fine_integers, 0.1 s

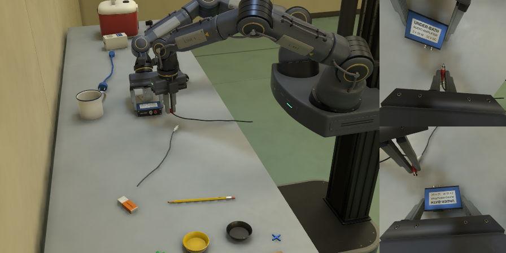R 650 -96 21, 1 61 -79, 100 -2 0, 85. L 585 -3 48, -1 0 -100, -97 -23 1, 10. Camera 773 1281 723, -17 -85 -50, -98 21 -3
64968,-9557,2055,-18629,-18201,-6377,8465,58462,-342,4773,24546,-19505,-111,969

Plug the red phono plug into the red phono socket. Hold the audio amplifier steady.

64962,-9561,2048,-18620,-18200,-6370,7466,62061,-863,3682,22626,-21826,5,7
